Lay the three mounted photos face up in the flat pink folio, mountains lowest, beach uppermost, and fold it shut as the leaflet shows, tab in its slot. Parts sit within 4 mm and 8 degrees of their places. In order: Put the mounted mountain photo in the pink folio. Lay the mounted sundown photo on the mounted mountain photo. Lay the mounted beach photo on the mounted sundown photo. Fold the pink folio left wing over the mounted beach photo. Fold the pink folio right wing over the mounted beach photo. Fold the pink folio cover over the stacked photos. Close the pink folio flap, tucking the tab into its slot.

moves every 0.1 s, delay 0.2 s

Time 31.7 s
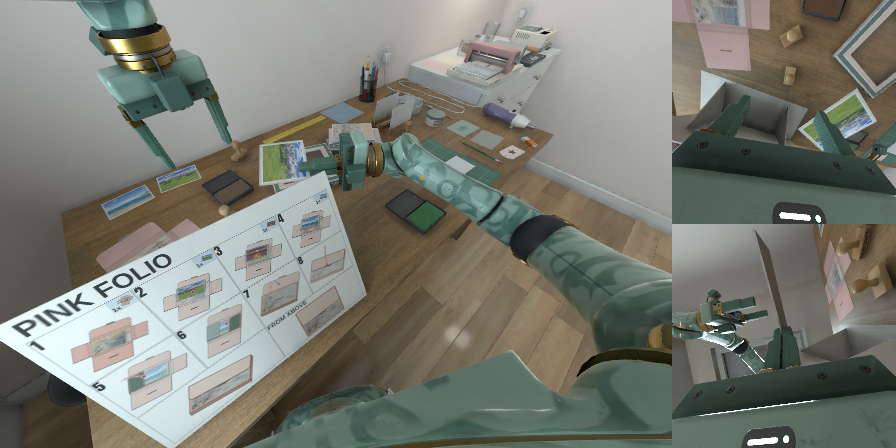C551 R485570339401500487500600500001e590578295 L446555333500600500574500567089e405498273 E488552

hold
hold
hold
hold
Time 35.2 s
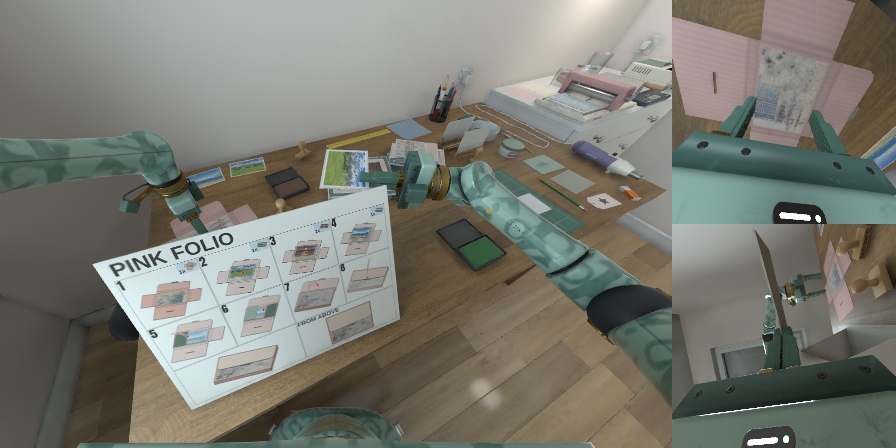C549 R509570339400500509500600500001e602579273 L407615342500600499437501577075e383531282 E500550

L500513500500501500500
L500508499
hold
hold
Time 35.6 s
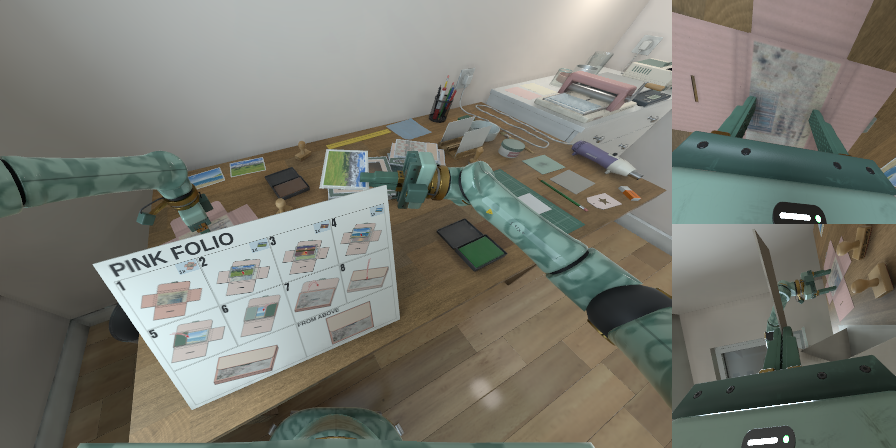C549 R509570339400500509500600500001e602579273 L407625343500600499437501578075e385537284 E500550

hold
L499503501500503500500
L498503502500506500500
L497503504500511501500
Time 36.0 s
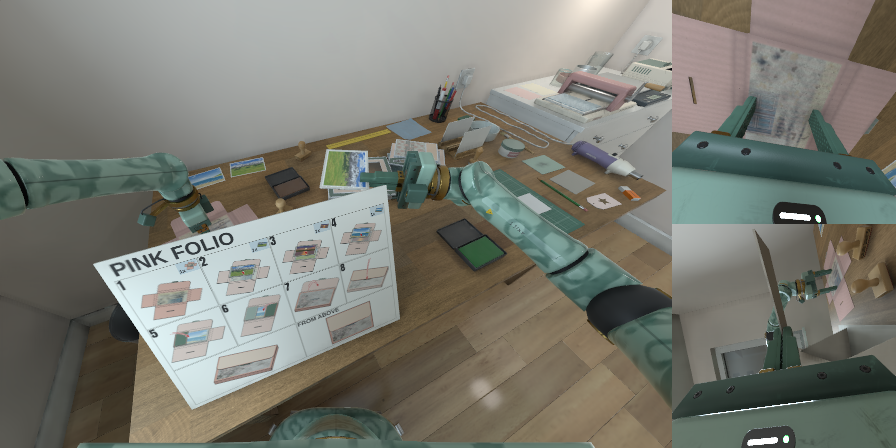C549 R509570339400500509500600500001e602579273 L407625344500600499438501578075e385537284 E500550

L495503506500515501500
L494503507500517500500
L493503508500517500500
L494503508500517501500e506503504
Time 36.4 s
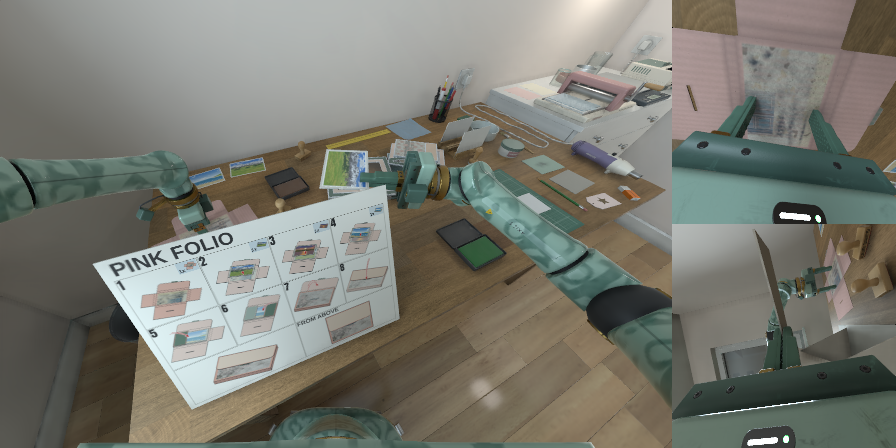C549 R509570339400500509500600500001e602579273 L406625346500600499453501588074e386538285 E500550

L494503508500518501500
L494503508500518501500
L494503507500518501500
L494503508500518500500
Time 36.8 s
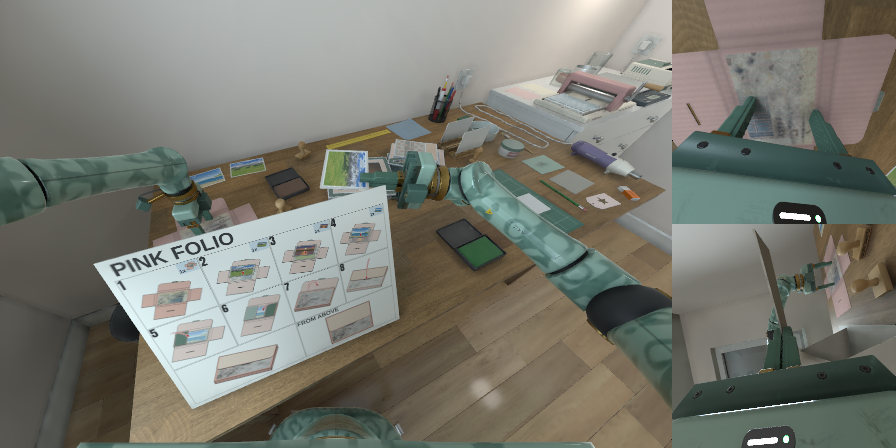C549 R509570339400500509500600500001e602579273 L404626349500600499474500597075e388540286 E500550

L494503508500517500500
L495503507500517501500
L495503508500517501500
L495503508500517501500
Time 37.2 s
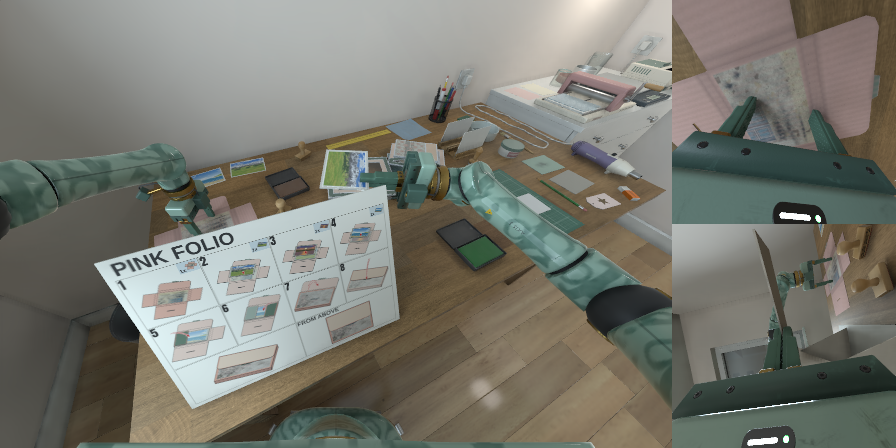C549 R509570339400500509500600500001e602579273 L402626353500600500501500600074e389543288 E500550

L495503507500516500500
L496504506500512500500
L497503504500508501500
L498503502500504501500
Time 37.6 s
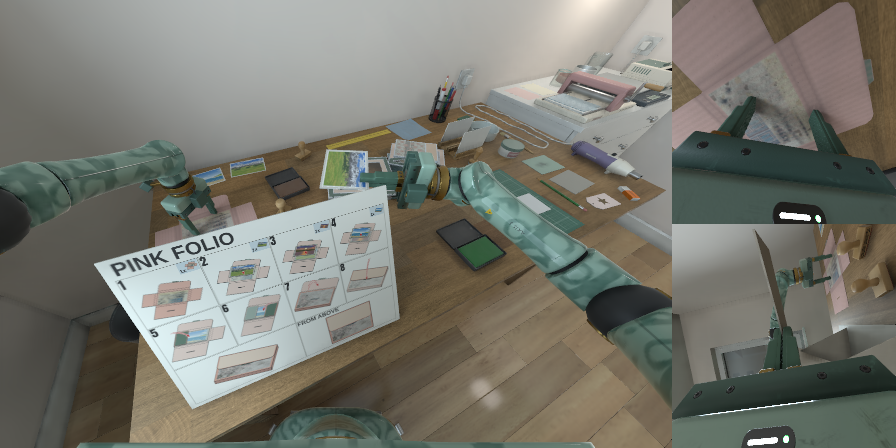C549 R509570339400500509500600500001e602579273 L400626356500600500528500596074e392546289 E500550

hold
hold
L499498500
L500492500500501501503
L504479500500503500500e496485499
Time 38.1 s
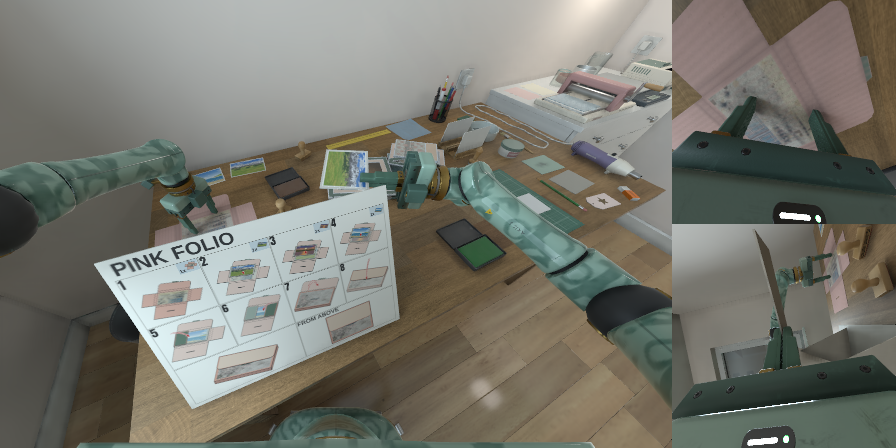C549 R509570339400500509500600500001e602579273 L399626357500600500533500594074e393546290 E500550

L511467500500505500508
L521459501500511500500
L531455501500517500508
L537452501500521500500
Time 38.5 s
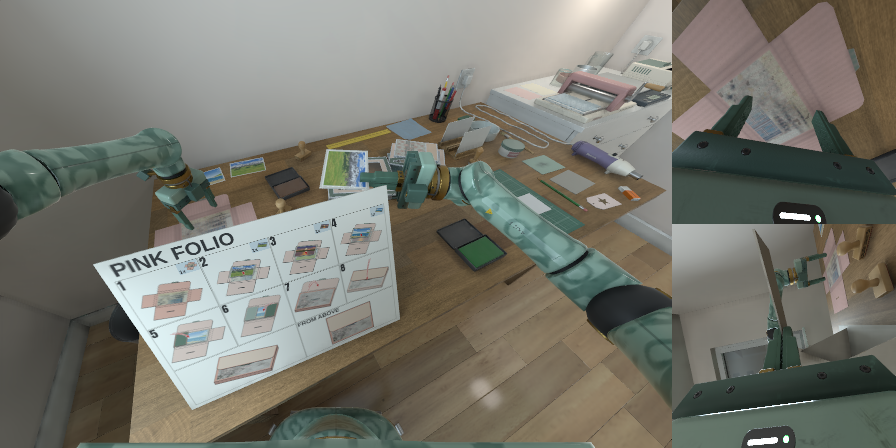C549 R509570339400500509500600500001e602579273 L402617357499600500538500593084e391541289 E500550

L540451501499523500508e511475506
L541452501499523499500e515475508
L543451501499524499507
L543452501499524500500
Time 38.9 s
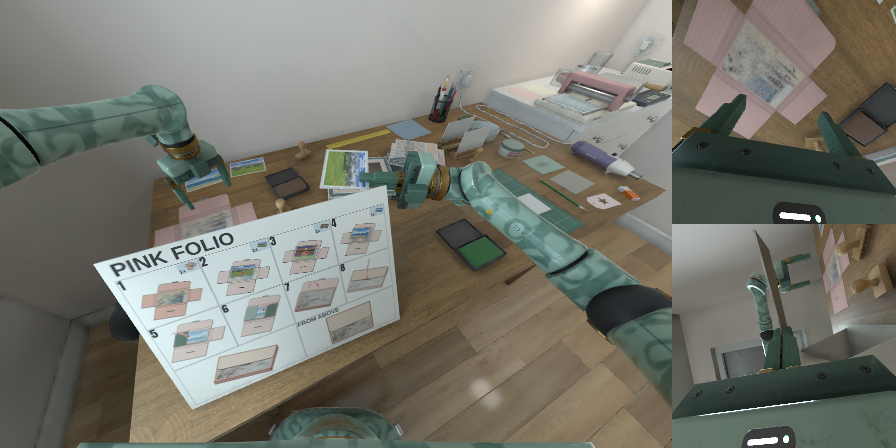C549 R509570339400500509500600500001e602579273 L417597358499600501563500577100e393530290 E500550

L543455500500523500503
L547460498500523499500
L551468495499522499500
L556474492499522500500e533485509
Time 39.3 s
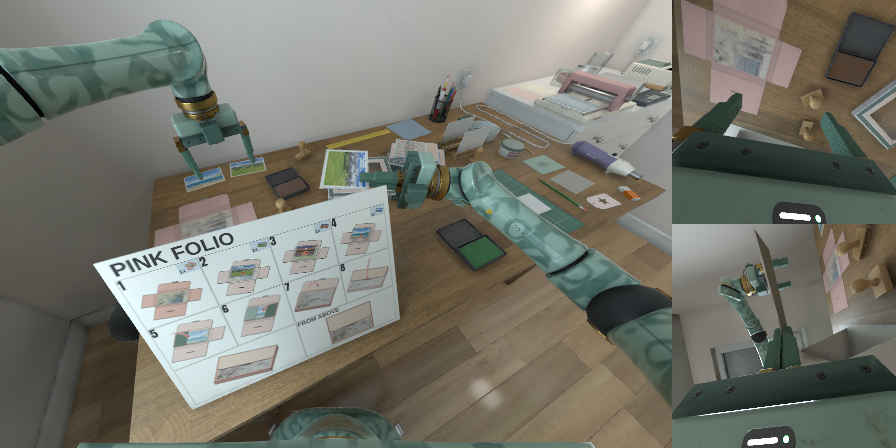C549 R509570339400500509500600500001e602579273 L435576358499600501587500549110e402521294 E500550

L558479490500521500500e534487508
L560480490500521499500e538490508
L559482490500520499500e540494507
L557486490500516499500e541495505
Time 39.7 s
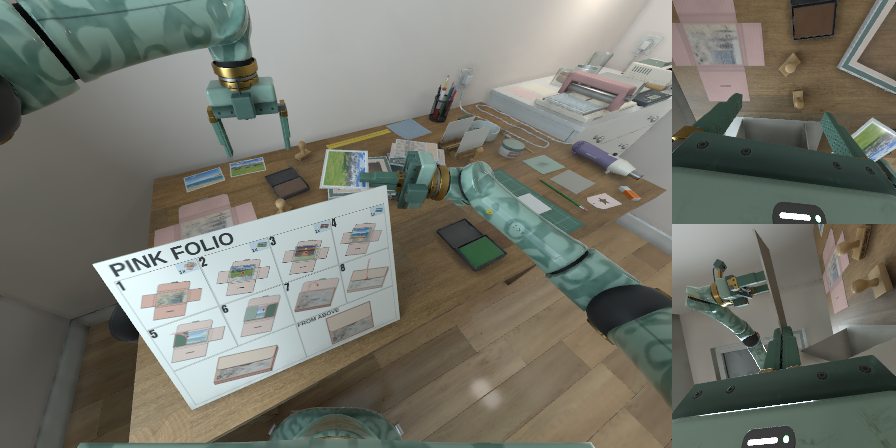C549 R509571339400500509500600500001e602579273 L459564355499600500599501517110e416515297 E500550

L556490490500511499500e543496503
L553494490500506500500e544498500
L547499492e540501497
L535500494
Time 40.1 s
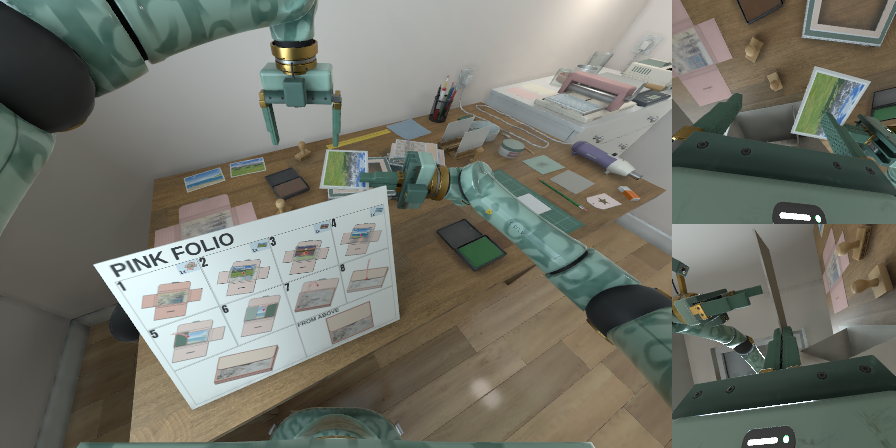C549 R509571339400500509500600500001e602579273 L485558351500600500600500492110e435512300 E500550

L521500496
L510500498
L503499499
hold
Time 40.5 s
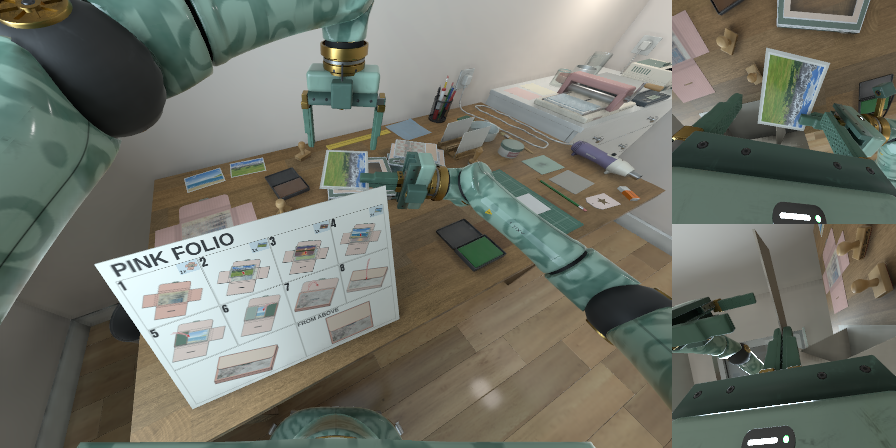C549 R509571339400500509500600500001e602579273 L501558348499600500600500491110e449513299 E500550

hold
L500507499
L500516499501499499500
L500523498
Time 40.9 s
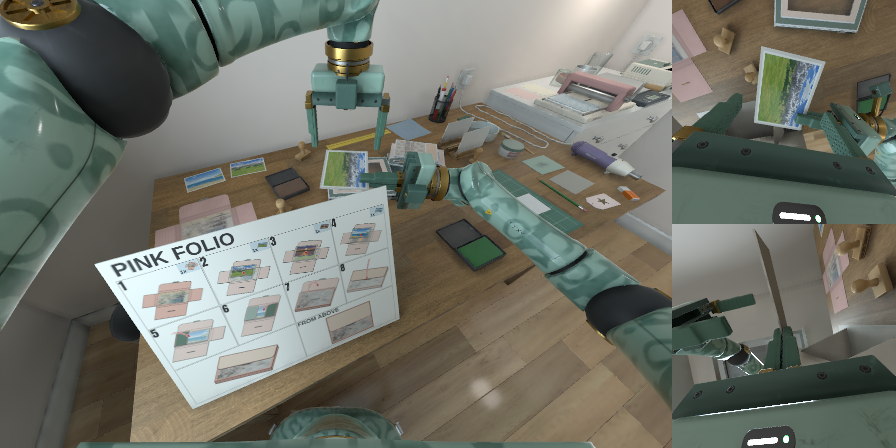C549 R509571339400500509500600500001e602579273 L502558348500600500600500491110e450513299 E500550

L500527498501499500500
L501522498
L501514498
L500506499
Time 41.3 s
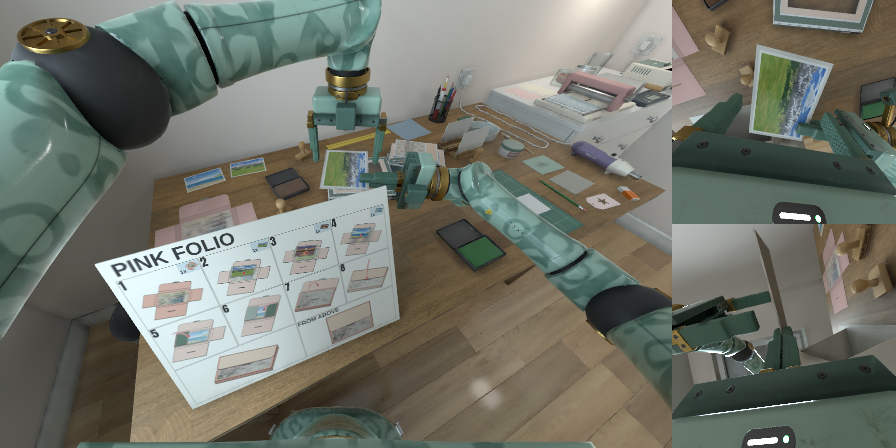C549 R509571339400500509500600500001e602579273 L502567348500600501600500492110e447518301 E500550

L499502500500500500484
hold
L500500499500500500500
hold
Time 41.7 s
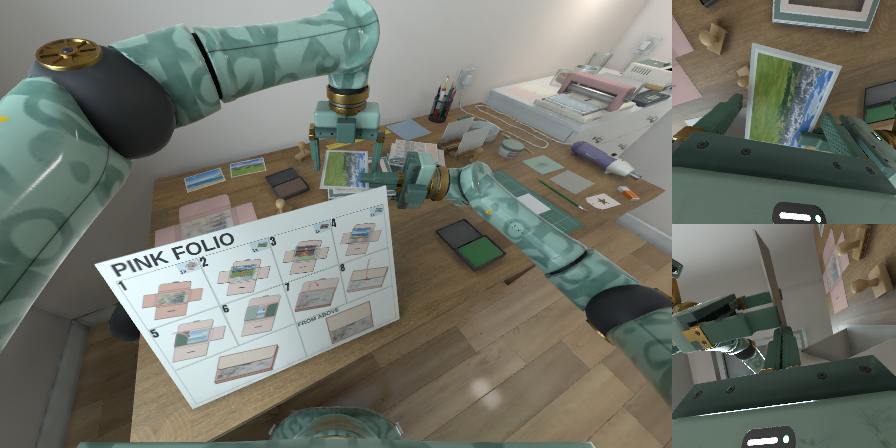C549 R509571339400500509500600500001e602579273 L502572347500600501600500492096e446520301 E500550

R500499499500500500527 L500499499500500500497
hold
hold
hold
R501500500
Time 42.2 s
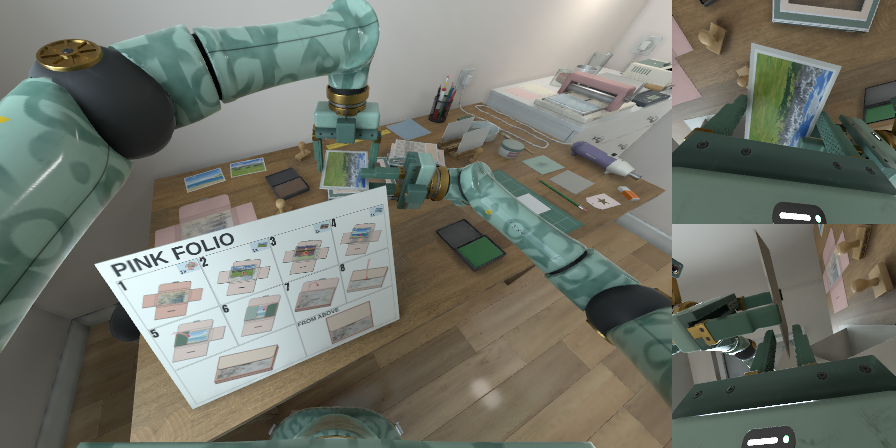C549 R509571339400500509500600500028e602579273 L502572347500600501600500492096e446520301 E500550

R506500499
R512499498e505503494 L498500500500499500500
R522499498498502498500e509505488 L491501500500495500500e491495500
R531500499494505496500e514503482 L481502501500488500500
